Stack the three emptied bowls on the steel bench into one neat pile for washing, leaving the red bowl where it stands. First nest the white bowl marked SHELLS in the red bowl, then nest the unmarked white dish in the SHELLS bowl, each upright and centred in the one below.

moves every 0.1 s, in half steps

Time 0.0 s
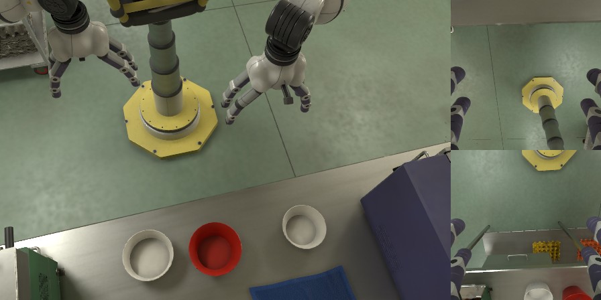C564 R410754427500600500598500520202t529383735i529616735m471616735r471384735e296691445 L539751405500600500402500480202t529617735i529383735m471383735r471617735e599686505

Rt500501500i500499500m500499500r500501500
R504504487498500500500t500512500i500488500m500488500r500512500
R511512468496500499500
R519520442494500499500t500510500i500489500m500489500r500511500
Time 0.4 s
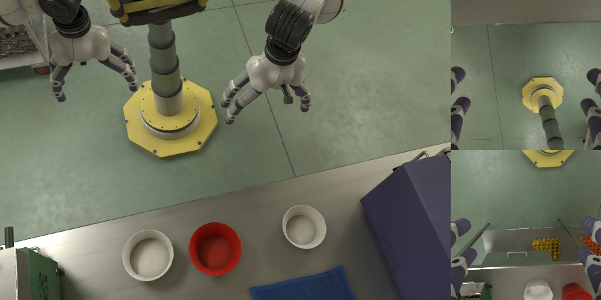C564 R412755422501600498598500520184t529395735i529605735m471605735r471395735e297691443 L539751405500600500402500480202t529617735i529383735m471383735r471617735e599686505

R526528421492500499500t500499501i500497501m500497501r500503501e525506478
R530534408490500498500t500510503i500482504m500482504r500518504e527506478
R532534408487500496500t500500499i500499499m500499499r500501499e525510478
R532536406485500496500t500501498e527512476
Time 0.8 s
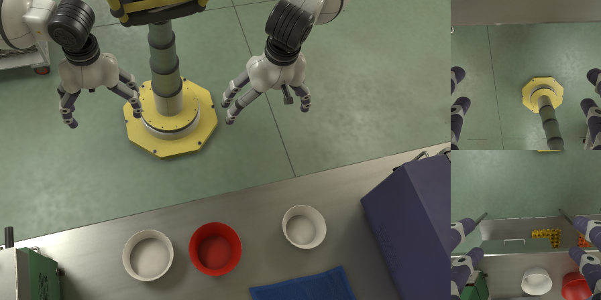C564 R419762402502600493598500520171t529399736i529596737m471596737r471404737e303693438 L539751405500600500402500480202t529617735i529383735m471383735r471617735e599686505

R534536404483500497500t500501499i500498499m500498499r500502499e527514476
R532534404483500497500t500516502i500478502m500478502r500522502e527514478
R532534404483502497500t500501500i500503500m500503500r500497500e525514478
R532534404483502495500e527514478
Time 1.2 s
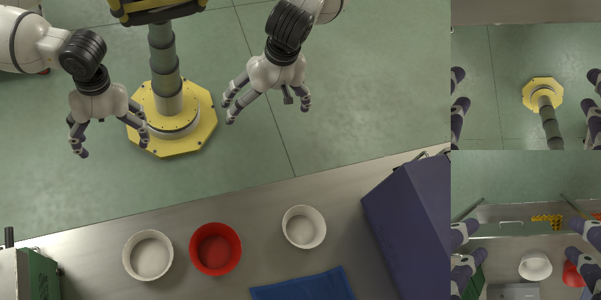C564 R426770380503599484598501520161t529405736i529591737m471591737r471409737e311696432 L539751405500600500402500480202t529617735i529383735m471383735r471617735e599686505

R532536404483500495500t500490498e527516478
R532534406483500497500i500506498m500506498r500494498e529518479
R532534404483500497500e531518479
R533536402483500495500e533518479
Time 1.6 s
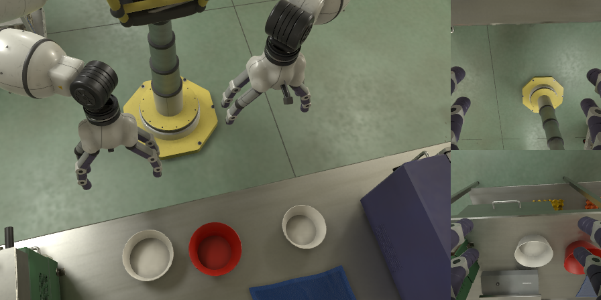C564 R433778359504597476598501520178t529398734i529602735m471602734r471398734e320700426 L539751405500600500402500480202t529617735i529383735m471383735r471617735e599687505

R532534404483500495500e531518479
R534534404483500495500e535522476
R534534404483500495500e535522478
R531536402483500497500e539526478
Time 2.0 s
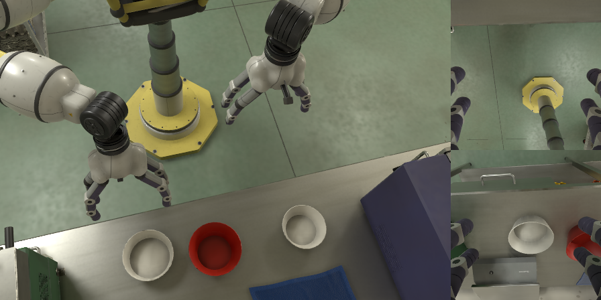C564 R440785338506595468598500520178t529398734i529602734m471602734r471398734e330704420 L539751405500600500402500480202t529617735i529383735m471383735r471617735e599686505

R531536402483500497500e541528477
R532538406483500495500e537528480
R530542408481500495500e537530480
R529550413481500497500e536532482
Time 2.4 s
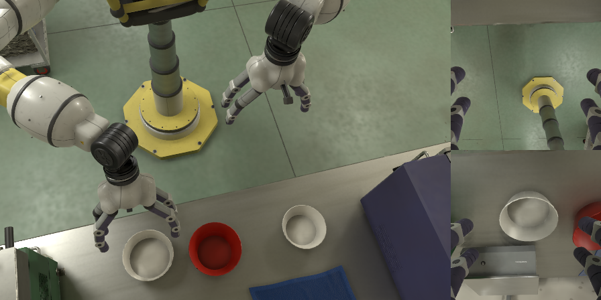C564 R447794317508592461598500520178t529398734i529602734m471602734r471398734e341711415 L539751405500600500402500480202t529617735i529383735m471383735r471617735e599686505

R528558419485500496500
R520554436487500496500
R513544455
R506524477491500497500
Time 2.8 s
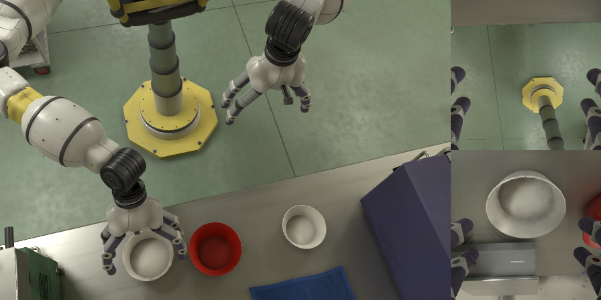C564 R451805304509589456598500520178t529398734i529602734m471602734r471398734e349719411 L539751405500600500402500480202t529617735i529383735m471383735r471617735e599686505

hold
hold
R500498500
hold
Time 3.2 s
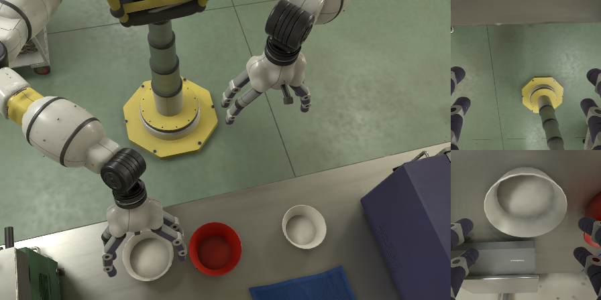C564 R451805304510588454598500520178t529398734i529602734m471602734r471398734e348720411 L539751405500600500402500480202t529617735i529383735m471383735r471617735e599686505

R502502500
hold
R502500500
hold
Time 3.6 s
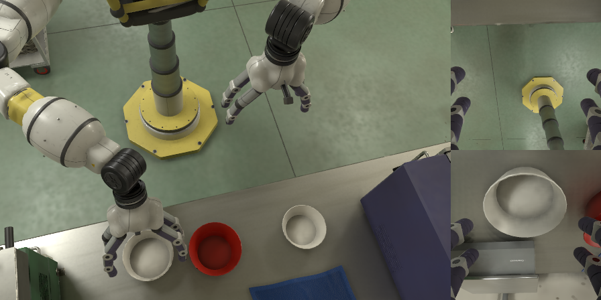C564 R452805304510588454598500520178t529398734i529602734m471602734r471398734e348720411 L539751405500600500402500480202t529617735i529383735m471383735r471617735e599686505

hold
hold
R500516498t500505500i500499500m500499500r500501500
R497532496t500508500i500494501m500494501r500506501
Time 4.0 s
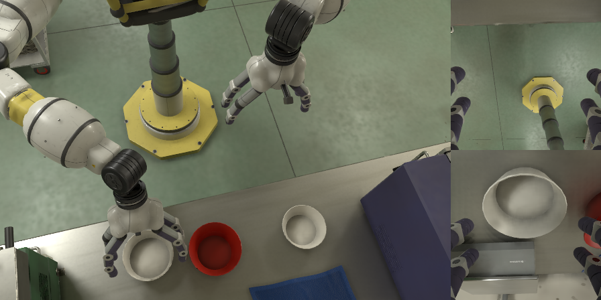C564 R452807304510588454598500520175t529400734i529601734m471601734r471399734e348721411 L539751405500600500402500480202t529617735i529383735m471383735r471617735e599686505

R499542492t500504500i500495500m500495500r500505500e505514495
R499538492t500502501i500496501m500496501r500504501
R501528494t500501500i500497500m500497500r500504500
R499520496t500508500i500489500m500489500r500511500
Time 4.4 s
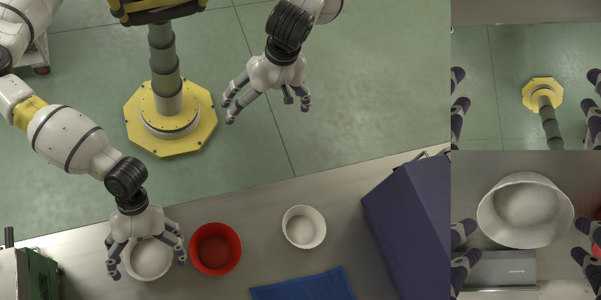C564 R452815302510588454598500520165t529405735i529596735m471596735r471405735e349724410 L539751405500600500402500480202t529617735i529383735m471383735r471617735e599686505

R499512496t500509500
Rt500509500i500489500m500489500r500510500
Rt500495500i500501500m500496500
Rt500497500i500496500r500502500
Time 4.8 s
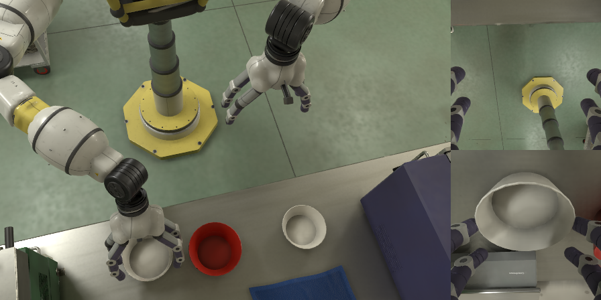C564 R452816302510588454598500520155t529408735i529589735m471585735r471416735e350725410 L539751405500600500402500480202t529617735i529383735m471383735r471617735e599686505

R500496500t500502501i500491501m500494501r500506501
R500484500t500512501i500481501m500485501r500515501
R502466502t500513501m500484500r500515500
R506442501t500514500i500482500m500487499r500513499e509470507
